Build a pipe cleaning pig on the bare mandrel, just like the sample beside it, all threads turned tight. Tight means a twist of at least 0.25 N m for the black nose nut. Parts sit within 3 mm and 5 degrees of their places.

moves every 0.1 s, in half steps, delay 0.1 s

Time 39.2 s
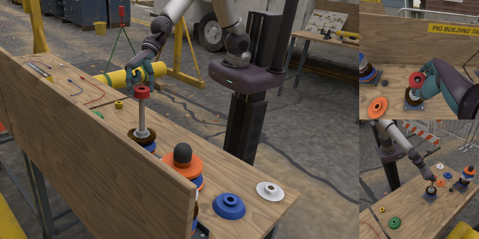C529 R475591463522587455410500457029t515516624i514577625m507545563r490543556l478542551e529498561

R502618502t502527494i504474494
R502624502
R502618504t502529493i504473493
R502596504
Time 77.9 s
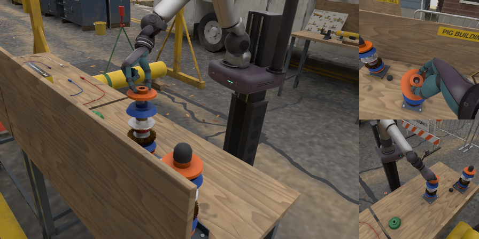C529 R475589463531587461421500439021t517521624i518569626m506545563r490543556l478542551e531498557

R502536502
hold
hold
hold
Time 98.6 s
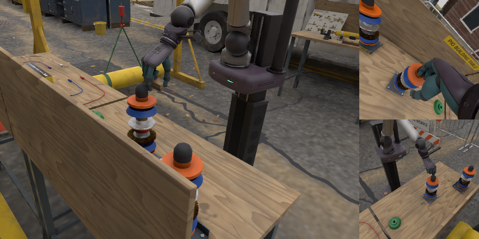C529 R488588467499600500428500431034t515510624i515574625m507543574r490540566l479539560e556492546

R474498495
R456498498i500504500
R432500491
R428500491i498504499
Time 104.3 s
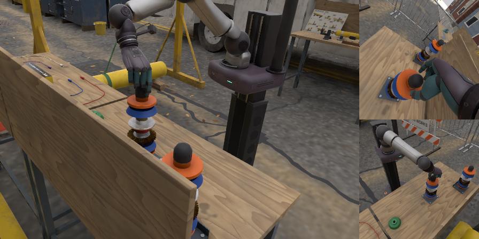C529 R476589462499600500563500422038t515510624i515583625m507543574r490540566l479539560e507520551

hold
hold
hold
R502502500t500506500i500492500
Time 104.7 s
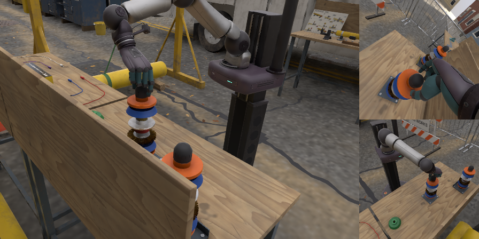C529 R476589462500600500570500429038t515510624i515583625m507543574r490540566l479539560e506523549

R504502500t500511500i500488500
R504504500t500511500i500488500
R504504500t500510500i500489500
R502502500500510500500t500502500i500495500
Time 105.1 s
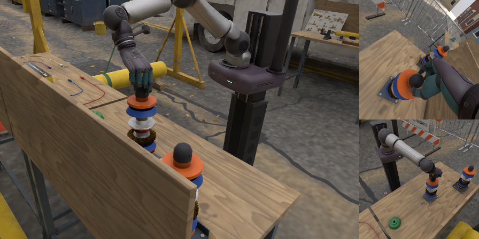C529 R476589462500600500570500429024t515519624i515573625m507543574r490540566l479539560e506523549

R502502502500522500500t501510498i502489498m500500499r500500499l500500499
R502502502500530500500t502525493i503477492m500500497r500500497l500500497
R502500502500540500500t504536487i505467486
R500500502500570500500i505468487m500500497r500500497l501500497
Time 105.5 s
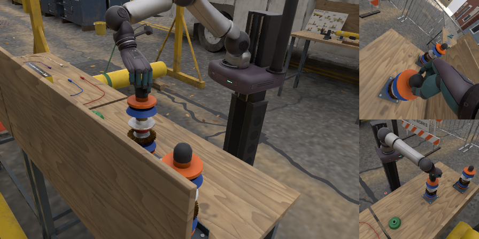C529 R476590462500600500564500423021t514520624i515569625m507543572r490540565l479539559e507521551

R500500500500602500500t505538487i506466486m500500497r500500497l501501498
R500500502498630502500m500500497r500500497l501501498
R500500502498640502500m500500497r500500497l500500498
R498500504498636502500
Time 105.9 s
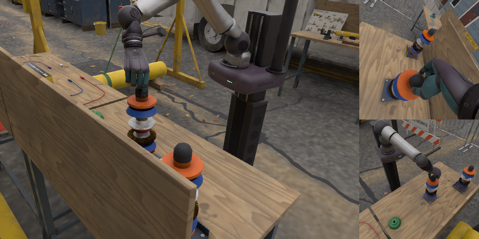C529 R476590462500600501514501401021t514520624i515568625m507543568r490540561l479540555e519506555

R498500504498628500500m500500497r500500497l500500498
R498500504498618502500
R500500504498612502500
R500500504498606502500i506467486m500501498r499501499l500501498
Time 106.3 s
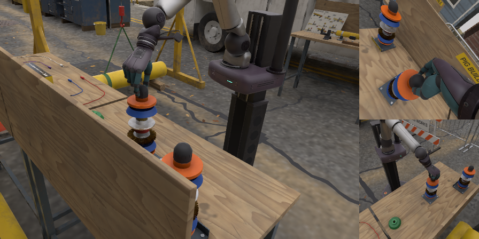C529 R475590462501600501454501411021t514520624i515568625m507543565r491540558l479540553e535498549

R500500504500602502500
R500500504500594502500
R500498502500590502500t507537487m500501499r500501499l500501499
R500498502502586502500e586544408
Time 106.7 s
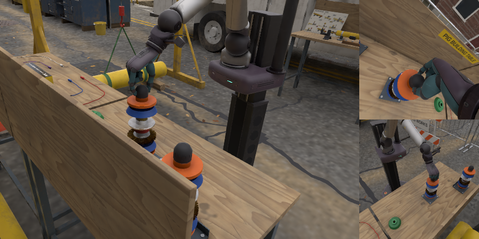C529 R475590462501600499414501448021t513520624i516568625m507544563r490541557l478541551e553498534

R502498502502586502500
R502498502502584502500t509537487r500502499
R502498502502584502500
R502498504502584502500
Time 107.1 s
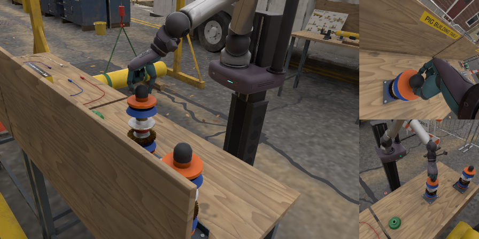C529 R475590462501600499400500497021t511520624i517568625m507545563r490542556l478542551e566507519

R502500502502576502500t512537487
R502500504502560500500
R502498504502546500500t516537487
R500498504500496500500
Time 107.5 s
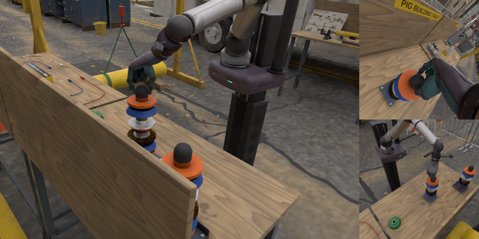C529 R475590462499600499406500534020t507521623i518568625m507545563r490543556l478542550e568514511

Rt519538487
hold
Rt519538486
R500498502500500500500
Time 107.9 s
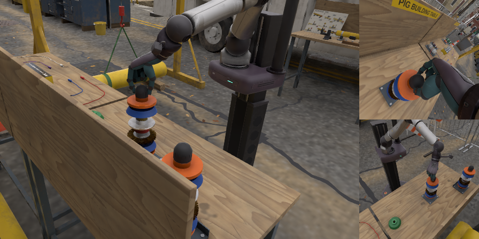C529 R475590462499600499405500530021t510520624i518568625m507545563r490543556l478542550e568513512

Rt515534489i502471489
R500496502t507514498i500488497
R500492500t499499500i499501500
R500476500t499497500i498503500
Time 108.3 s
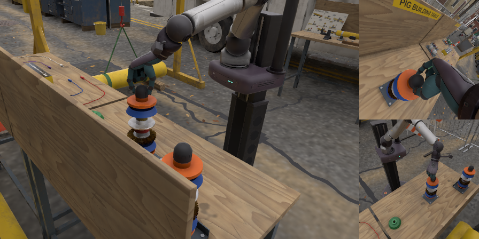C529 R475590463500600499404500529022t511520624i520568625m507545563r490543556l478542550e568513512

R500458502t500496500i499505500
R504426506t503488499i499515500m500499504r500498504l500499503
R508400510t504484499i498518500m500499506
R517386521t504489500i498514500m500500506r500498507l501498506
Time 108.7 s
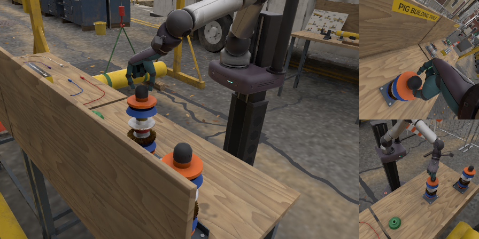C529 R475585462499600499405500530031t510514624i518575626m507545563r490542556l478542551e568511514

R529384533t503496501i498506500m499500506l500499503
R548406554t502501501m499500505r500500504
R563430569m500499504r500500502l500500502
R565458573r500500502
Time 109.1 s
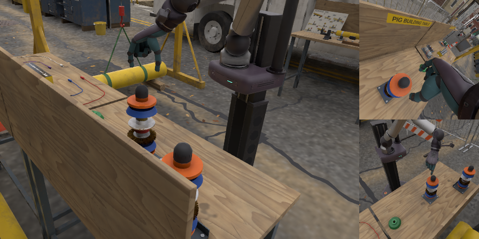C529 R478568466499600499405500530049t515503624i516589626m506544572r490540563l478540556e571504521

R557478565r500500502
R538492544m500500501l500500502
R521498525
Rl501500501
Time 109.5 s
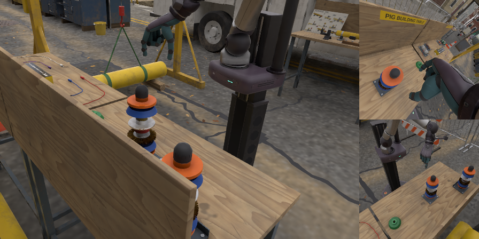C529 R488562476499600499405500530047t515504625i515589626m507543574r490540566l478540558e578497533

Rl501499501
R502498504
hold
hold
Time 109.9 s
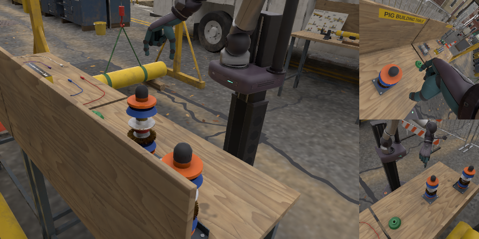C529 R488563477499600499405500530047t515504625i515589626m506543574r490540566l479539560e578496534

hold
hold
hold
hold
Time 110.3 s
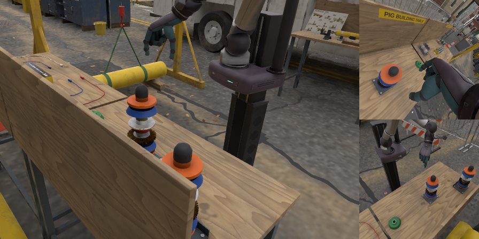C529 R489562477499600499405500530047t515504625i515589626m506543574r490540566l479539560e578496534

hold
hold
hold
hold
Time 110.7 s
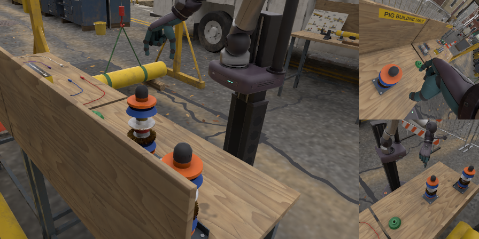C529 R489562477499600499405500530047t515504625i515589626m506543574r490540566l479539560e578496534

done
